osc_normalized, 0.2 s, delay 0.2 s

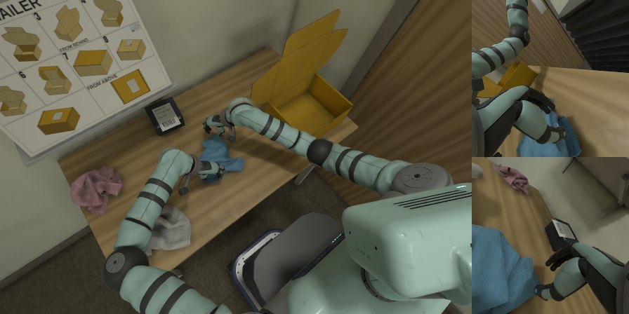R 614 -51 81, 0 0 -100, 87 50 0, 37, tips 12 14 104, 18 64 106, 3 64 105. L 470 62 85, 0 0 -100, 31 95 0, 37, tips 12 -14 104, 18 -64 106, 4 -64 105. Base. Camera 196 194 897, 32 -28 -91, -60 -80 3

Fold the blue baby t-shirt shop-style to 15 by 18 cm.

[0.002, -0.003, -0.053, 0.000, 0.000, 0.000, 0.08, 0.000, 0.000, 0.000, 0.000, 0.000, 0.000, 0.000, 0.000, 0.000, 0.003, 0.005, -0.093, -0.025, -0.071, 0.000, 0.07, 0.000, 0.000, 0.000, 0.000, 0.000, 0.000, 0.000, 0.000, 0.000, 0.000, 0.000, 0.000]
